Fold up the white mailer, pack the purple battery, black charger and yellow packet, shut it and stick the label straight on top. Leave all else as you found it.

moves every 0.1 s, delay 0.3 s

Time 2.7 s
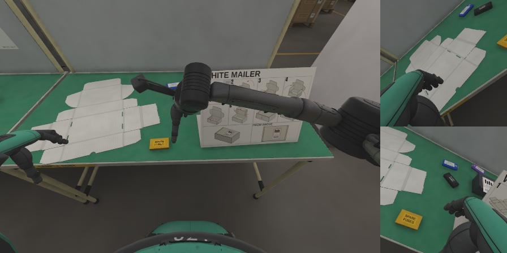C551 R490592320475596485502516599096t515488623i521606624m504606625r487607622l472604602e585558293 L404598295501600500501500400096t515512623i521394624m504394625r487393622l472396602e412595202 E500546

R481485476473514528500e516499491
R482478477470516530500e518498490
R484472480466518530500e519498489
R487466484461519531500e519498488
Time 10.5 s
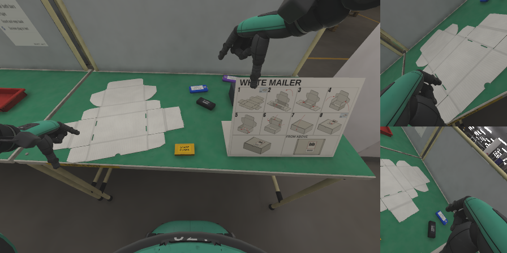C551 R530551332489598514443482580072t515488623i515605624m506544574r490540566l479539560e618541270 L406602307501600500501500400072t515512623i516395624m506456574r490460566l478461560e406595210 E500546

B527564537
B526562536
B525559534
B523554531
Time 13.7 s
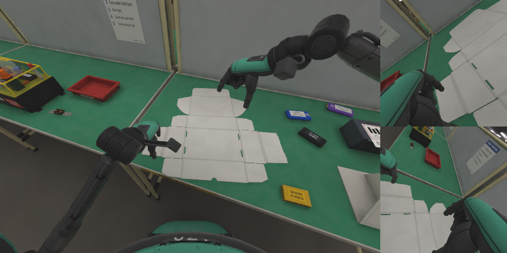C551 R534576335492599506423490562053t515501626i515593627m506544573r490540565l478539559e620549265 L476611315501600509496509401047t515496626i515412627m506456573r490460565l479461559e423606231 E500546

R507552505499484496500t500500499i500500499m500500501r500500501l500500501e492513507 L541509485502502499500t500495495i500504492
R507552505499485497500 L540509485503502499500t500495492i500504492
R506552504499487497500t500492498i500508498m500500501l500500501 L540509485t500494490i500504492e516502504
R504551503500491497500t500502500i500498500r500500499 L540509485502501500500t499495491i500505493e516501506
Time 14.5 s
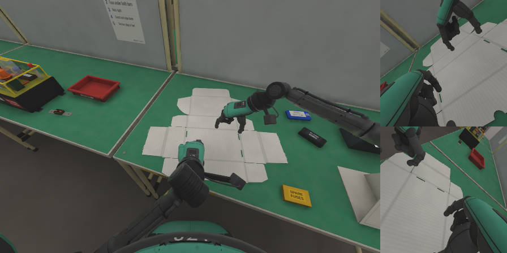C551 R540620339500600500403500525052t515501625i515592626m506543574r490540566l479539560e613563269 L511619303501599516492517402036t516489614i516419611m506456574r490460566l478461560e440609230 E500546

R500500499 L522537491t500498499i500501500m500500501r500500501l501500500
R500505500t500498500 L511533496t501495498i501505498m500500499r500500499l500500499
R500512500 L503523500t500504499i499496501m500500501r500500501l500500501
R502515500 L499512501
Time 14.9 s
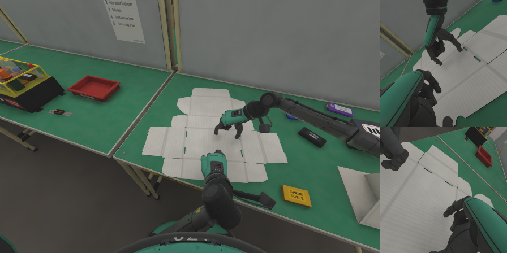C551 R540628339500600500403500523050t515503625i515591625m506543574r490540566l479539560e611566270 L527626297502598520490520403028t515483609i516424608m506456574r490460566l478461559e448610229 E500546

R504515500 Lt501503500
R504511500 Lt501504500
Ri499500500 Lt501505501
Rt499500500
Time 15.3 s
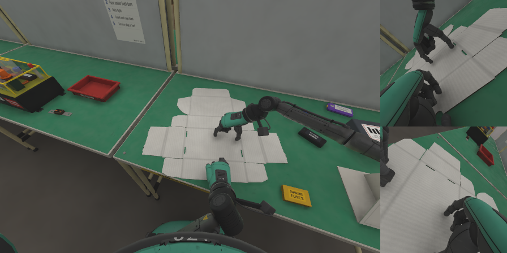C551 R540632339500600500403500523052t515501625i515593625m506543575r490540566l478539560e611567270 L530635297503598521490521403025t515480606i516425607m506456574r490460566l478461559e449610228 E500546

Lt500506501
L500505501t500507501
R504513499i499499501 L503504505
R504515499 L505502509t501508501
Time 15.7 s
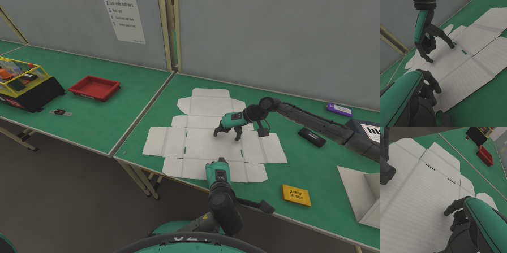C551 R541633340500600500403500523053t516501624i516593625m506543575r490540566l478539560e611567270 L530635297503598520490521403025t516480606i516424608m506456574r490460566l478461559e449610229 E500546

L504502510
Ri499499500 L503503509
Ri499499500 L502503508t504501499
Rt499499500 L501502506t505499499
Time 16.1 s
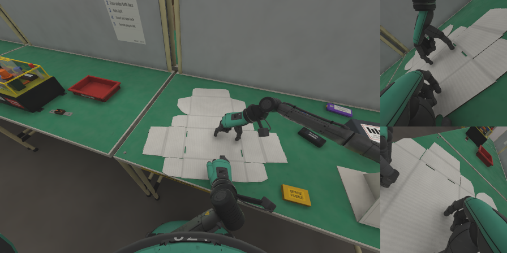C551 R541633340499600501403499523052t515501624i515593626m506543575r490540566l478539560e611568271 L532635299503598520490520403031t513486607i516424608m506456574r490460566l478461559e451610230 E500546

L500502504501500500500e497500504
R504516500 Lt503498499
L500502503t502498499
Lt501498498
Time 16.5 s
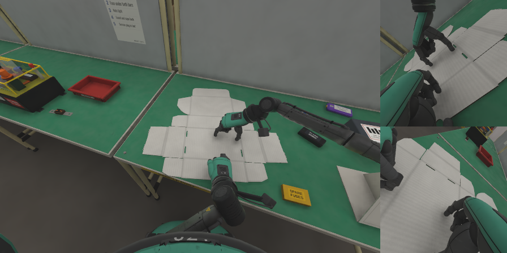C551 R541632340499600501403499523053t515501624i515593626m506543575r490540566l478539560e611568270 L532635300503598520490520403031t516486607i516424608m506456574r490460566l478461559e451610231 E500546

L500501504
L501498506
L501494509t500499499
L501483514t500498498
Ri499499500 L502472520t499497498
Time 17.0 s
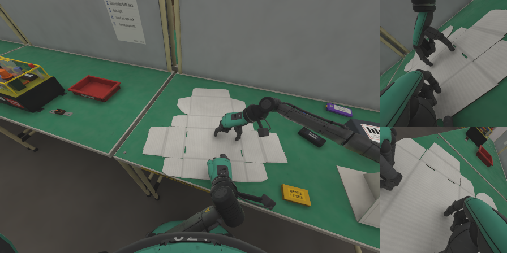C551 R541632341499600501403499523053t515501624i515593626m506543575r490540566l478539560e611568271 L532635300503598521489521403029t518484607i516424608m506456574r490460566l478461559e451610232 E500546

L502468526t499495497
L502472528t498498498e510496527
Rt502500500i502499500 L502479530t499501500e505495535
L501486531e502493535
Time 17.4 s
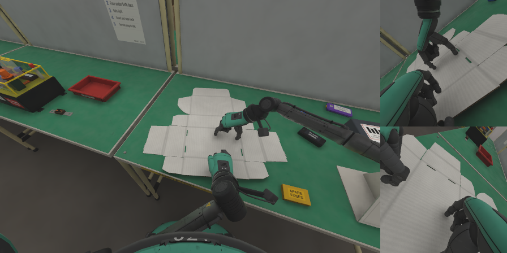C551 R541633341500600501403500523053t513501624i513593625m506543575r490540566l478539560e611568271 L532629304503598521489521403029t518484607i516424608m506456574r490460566l478461559e453609234 E500546

L501493522e501495522
Rt502501500 Le500497509
Ri502499501 Lt500501500
Rt502501501
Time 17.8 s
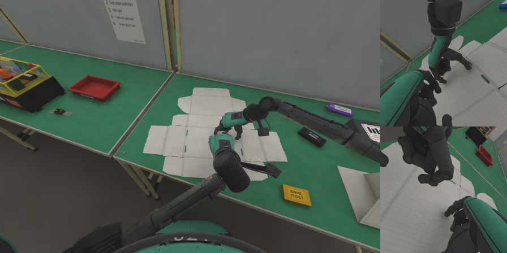C551 R541632341500600501403499523053t513500624i514593625m506543575r490540566l478539560e611567270 L533619315502598521489521403027t516482606i516424608m506456574r490460566l478461559e456607246 E500546

hold
Rt503501501
L501501502
Ri502499500 L501501503
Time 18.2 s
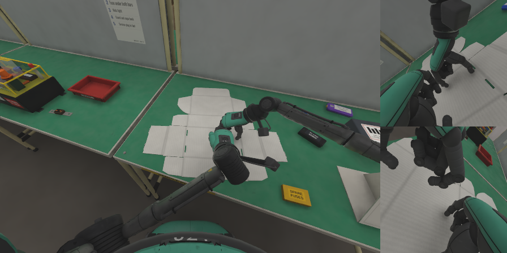C551 R541632341500600501403499523053t514501624i514593625m506543575r490540566l478539560e611568270 L533619317503598521489521403028t516483606i516424608m506456574r490460566l478461559e455607249 E500546

L501501503
L501501502
Rt503501500
Ri502498501
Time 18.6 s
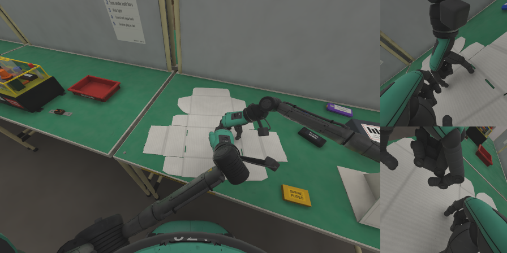C551 R541632341500600501403500523053t514501624i515593625m506543575r490540566l478539560e611568270 L533619317503598521489521403028t516483607i516424608m506456574r490460566l478461559e455607249 E500546

L501499495
L501496483
Rt503501501i502498501 L500502471
L500516463
L500530466
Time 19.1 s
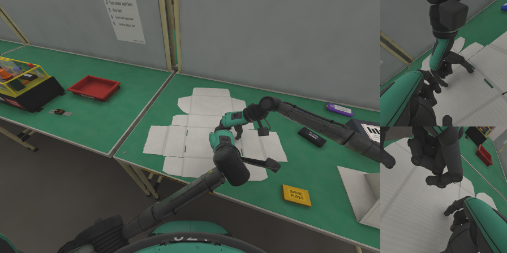C551 R541632341500600501403499523053t515500624i515593625m506543575r490540566l478539560e610567270 L533618315503598521489521403028t516483607i516424608m506456574r490460566l478461559e455607248 E500546

Rt504501501 L500539474
L500539485e487502490
Rt504501500i502498501 L500530496
Rt502504500i501495501m500500499 L500517502
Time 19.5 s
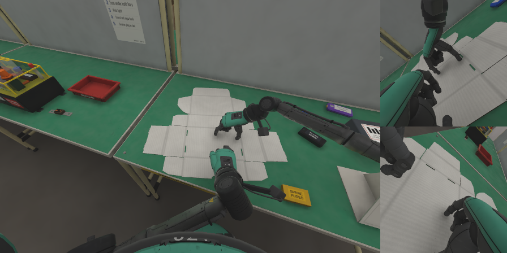C551 R541632341500600501403500524053t515501625i515593625m506543575r490540566l478539560e611568270 L533626301503598521489522403028t516483607i516424608m506456574r490460566l478461559e452609240 E500546

Rt501511501i501487501m500500497r500500498l501501498 L500508502
Rt501519500i501479500r500500497
Ri502480500m500500497l501500497
Rt502518500i502481500m500500497r500500497l501500497 Lt501502501
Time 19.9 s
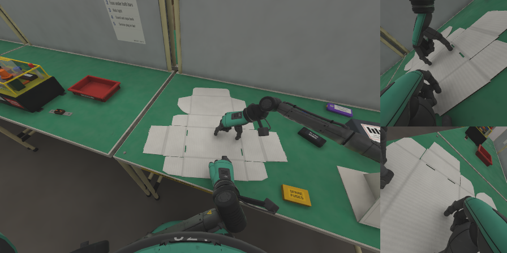C551 R541632341500600501403499523053t514501624i515593626m506544574r490540566l478539560e611568270 L533635298503598521490521403027t515482606i516424608m506456574r490460566l478461559e448609237 E500546

Rt502513500i502487500m500500497r500500497 L499506506
Rt502507501i501493501m500500497l500500498 L499504510
Rt502503501i501497501m500500497r500500497l500500498 L499504513t501502501
Rt502500501i501499501m500500497l500500498 L499504514
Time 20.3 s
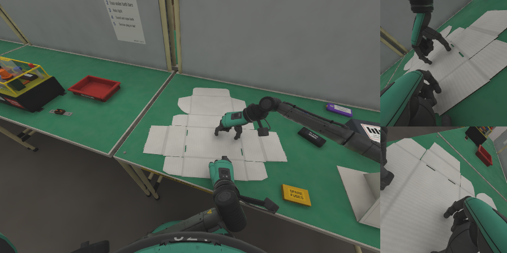C551 R541632341500600501403499523045t513506625i514588625m506544570r490540562l479539556e611568271 L533635298503598520489521403027t515482606i516424608m506456574r490460566l478461559e449609237 E500546

Rt502499500i501500500m500501498r500501498l500501498 L500504512
Rt502497500i501501500m500501500r499501500l500501500 L500503508t500499500
Ri501502500m500500502r499501501l500500501 L500503506
Rt502496500i501503500m500499503r500500503l500500502 Lt500498499
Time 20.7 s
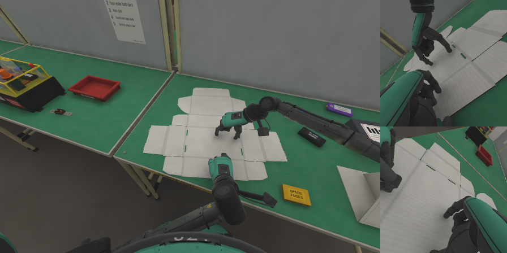C551 R541632341500600501403500523043t513507625i514588626m506544566r490540559l479540554e611568271 L533635301503598520489520403030t517485607i516424608m506456574r490460566l478461559e449609239 E500546

Rm500499503r500500503l500499503 Lt500497499
Rm500500503r500500503
Rt502495500 Lt500496499
Ri501504500m500500502r500500502l501500501 L500501507
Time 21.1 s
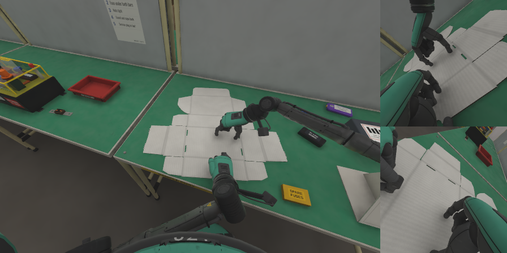C551 R541632341500600501403500523044t513507625i514588626m506544568r490541561l478540555e611568271 L533635302503598520489520403030t516485607i516424608m506456574r490460566l478461559e449609239 E500546

Rl501500501 L500498510
Rm500500502 L501490514t499496498
Rl500500501 L501478519t499495498
L502470525t498492496
L502470530
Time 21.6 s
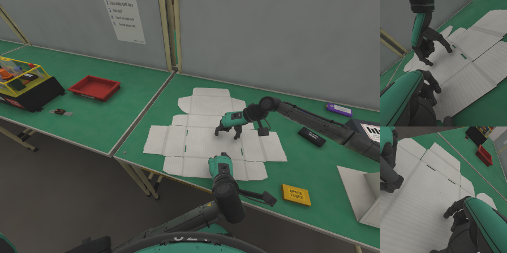C551 R541632341500600501403500523044t513507625i514588626m506543571r490541564l479539557e611568271 L533635302503598520489520403031t517485608i516424608m506456574r490460566l478461559e449609239 E500546

L502475533
Rt504497500 L502482532t500501500e509493524
L502489526t501503501e504493524
Rr500500501 L501496514e500496514
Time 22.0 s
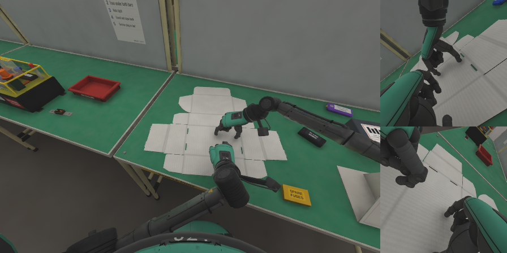C551 R541632341500600502403500523048t511505624i514591625m506544573r490541564l478539558e611567270 L533624309503598521489521403026t516480606i516424608m506456574r490460566l478461559e453608243 E500546

L501500504t500502501
hold
hold
hold
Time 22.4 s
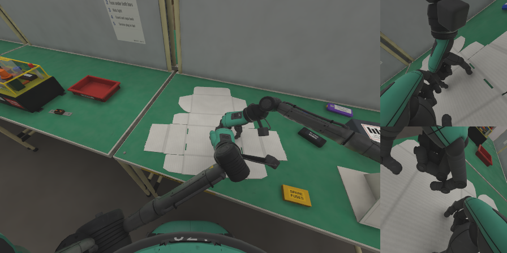C551 R541632341500600502403499523048t511504624i514591625m506544573r490541564l478539558e611567270 L534619318502598521489521403027t516482606i516424608m506456574r490460566l478461559e455606251 E500546

L500496491
L500494479
L499507468
L499524463499501500500
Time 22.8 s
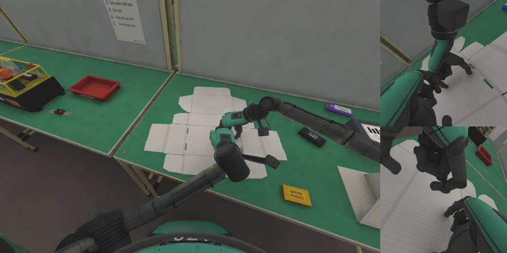C551 R541632341500600502403499523048t511504624i514591625m506544573r490541565l478539558e611567270 L534619318503598521489521403028t516483607i516424608m506456574r490460566l478461559e455606252 E500546

L499537469e483506480
L499541479e484503486
L499535491500500501500
L500525499
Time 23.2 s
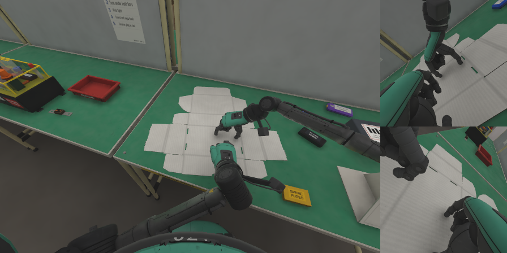C551 R541632341500600502403499523048t511505624i514591625m506544573r490541565l478539558e611567270 L533624304503598521489521403028t516483607i516424608m506456574r490460566l478461559e452608244 E500546

L501513502
hold
Lt502502501
Lt503502501
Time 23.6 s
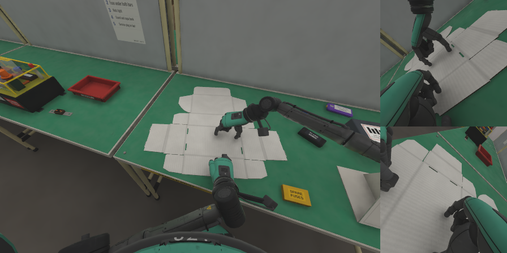C551 R541632341500600502403499523048t511505624i513591625m506544573r490541565l478539558e611568270 L534635300503598521488521403027t514482606i516424608m506456574r490460566l478461559e448609241 E500546

L499507504t503503501
L499505509
L499504514t503503501
L500504515t503501500
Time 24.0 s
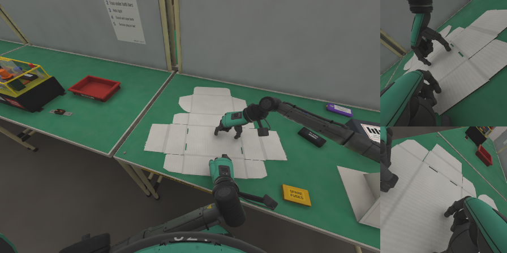C551 R541632341500600502403499523048t511505624i513591625m506544573r490541565l478539558e611568270 L534635300503598520488520403027t514482606i516424608m506456574r490460566l478461559e448609241 E500546

L500504513
L500504509
L500503507t501499499
L500503506t501498499
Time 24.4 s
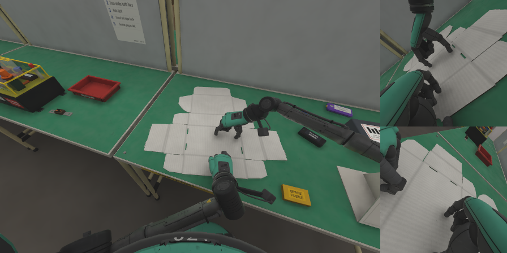C551 R541632341500600502403499523048t511505624i513591625m506544573r490541565l478539558e611568270 L533635303503598520488520403030t517485607i516424608m506456574r490460566l478461559e449609242 E500546

Lt501497499
Lt500497499
Lt500496499
hold
L500500509t500495498
L501495512t499495498
L501484517
L502473523t498493497
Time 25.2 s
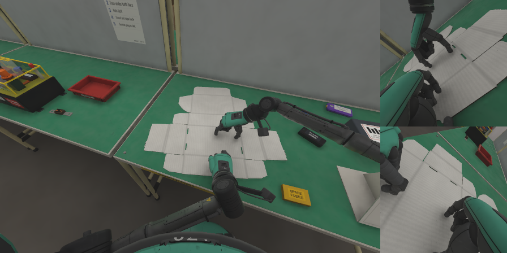C551 R541632341500600502403500523048t510505624i513591625m506544573r490541565l478539558e611568271 L533635304503598520488520403030t517485607i516424608m506456574r490460566l478461559e449609242 E500546

L502470528t498492496
R502515496 L503472532
L502479537t498491495e510493523
L502488539
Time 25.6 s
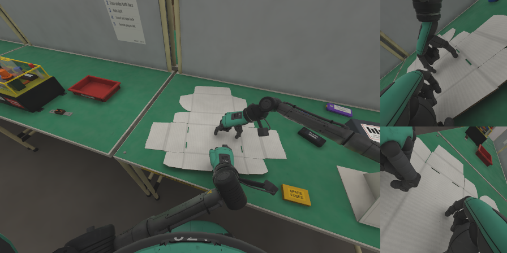C551 R541633342500600502403500524052t508502624i513594625m506544573r490541565l478539558e611568271 L534628308503598520488520403032t517487609i516424608m506456574r490460566l478461559e450608245 E500546

L503494524t500501500
Lt501505502
hold
hold
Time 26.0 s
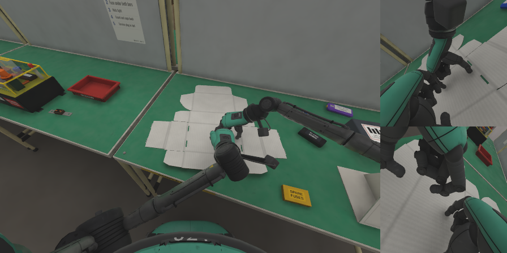C551 R541632341500600501403499523054t511500624i514594625m506544573r490541565l478539558e611567270 L534620320502598520488520403023t515477604i516424608m506456574r490460566l478461559e455605252 E500546

hold
hold
R501508496 L499504482
R500501496 L498507462
R499494496 L497509453
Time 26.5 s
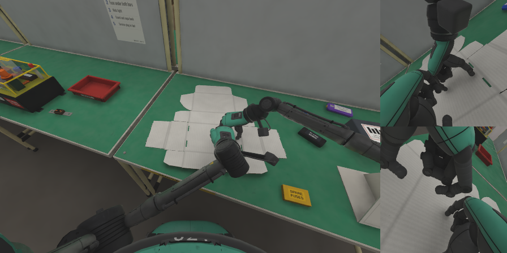C551 R541633341500600501403499524055t512500624i513594625m506544573r490541565l478539558e611568270 L534619321502598521488521403028t516483606i516424608m506456574r490460566l478461559e455605253 E500546

R498488498 L497510453e487506477
R498489500t501500500i501500500m500500502r500499501l500500501 L497521463e486504481
L498530475e487503485
Ri500501500m500500501 L499522488
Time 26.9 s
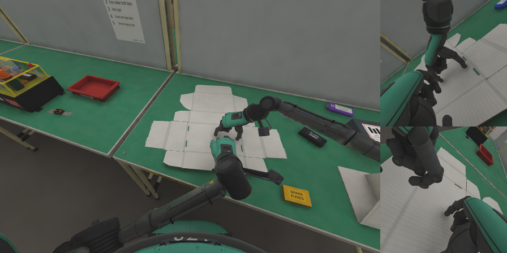C551 R541632339500600500403500523052t514501624i515593625m506544573r490541565l478539558e611567269 L533621307503598521488521403028t516483606i516424608m506456574r490460566l478461560e452607245 E500546

L500509497
L500501500
hold
hold
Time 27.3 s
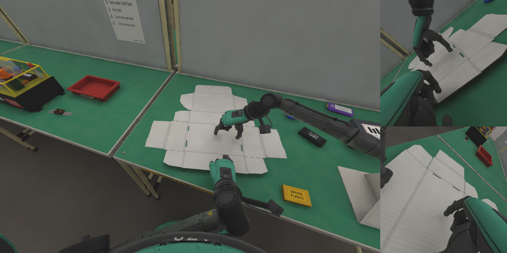C551 R540629339500600500403500523052t515501624i515593625m506544574r490540566l478539559e611566269 L533631296502598521488521403028t516483606i516424608m506456574r490460566l478461560e447609239 E500546

hold
L500499499
hold
hold
hold
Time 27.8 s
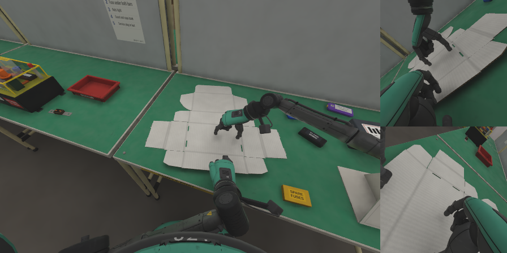C551 R540629339500600500403500523052t515501624i515593626m506544574r490540566l478539559e611566269 L533631296502598521488521403028t516483606i516424608m506456574r490460566l478461560e447609239 E500546

B502500499
B510501496
B518502493
B521502492
B516501494
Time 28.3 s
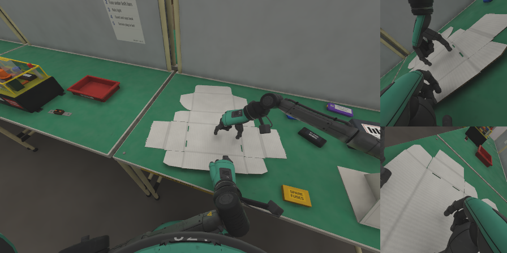C551 R540629340500600500403500523052t515501624i515593626m506544574r490540566l478539559e611566270 L533631296502598521488521403028t516483606i516424608m506456574r490460566l478461560e447609239 E500546

hold
hold
hold
hold
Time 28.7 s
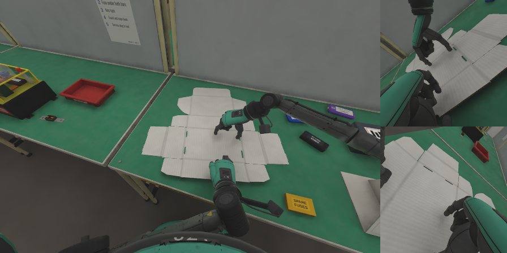C551 R540630338500600499403501523052t515501624i515593626m506544574r490540566l478539559e611566267 L533631295503598520488520403028t516483606i516424608m506456574r490460566l478461560e447609236 E500546

hold
hold
hold
hold
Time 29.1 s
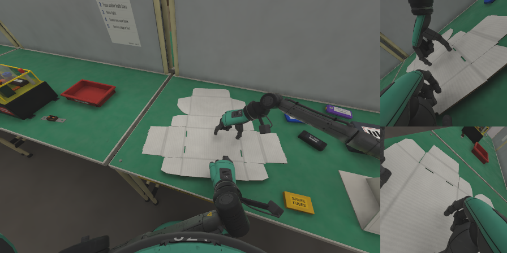C551 R540629340500600500403500523052t515501624i515593626m506544574r490540566l478539559e611566270 L533631296502598521488521403028t516483606i516424608m506456574r490460566l478461559e447609239 E500546

hold
hold
R500507500 L498505501
R501514499500501500500 L496510502
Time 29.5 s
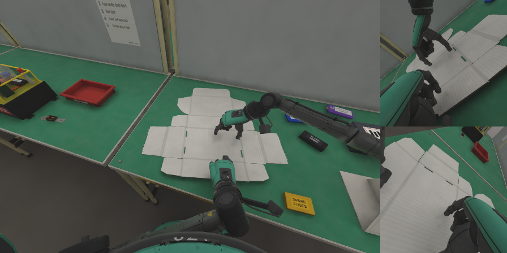C551 R540629339500600500403500523052t515501624i515593626m506544574r490540566l478539559e611566270 L533631296502598521488521403028t516483606i516424608m506456574r490460566l478461560e447609239 E500546

R504518498 L497511503
R506518499 L499510504
R506518499 L500506509
Rt499499500i499499500 L501502514
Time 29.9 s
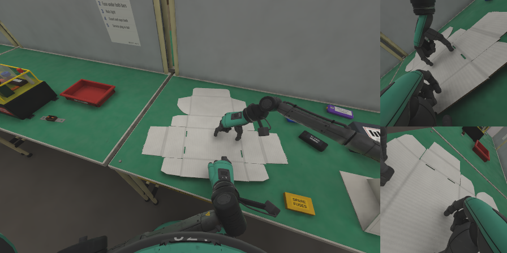C551 R540632339500600500403500524052t515501624i515593626m506544574r490540566l478539559e611567269 L532633296502598521488521403028t516483606i516424608m506456574r490460566l478461560e446609238 E500546

L502496515
Rt499498500i499498500 L502488512
L502480511
Ri499497500 L502475515
